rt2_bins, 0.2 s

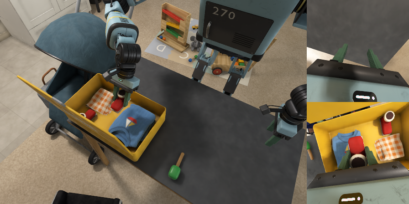R 572 -261 158, 42 -1 -91, -2 -100 0, 41. L 405 303 151, 9 0 -100, -99 -9 -9, 60. Base. Camera 888 90 806, -48 -30 -82, -52 85 0

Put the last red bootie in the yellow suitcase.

0 144 110 127 129 129 130 167 128 128 128 128 128 128 115 128 128 128
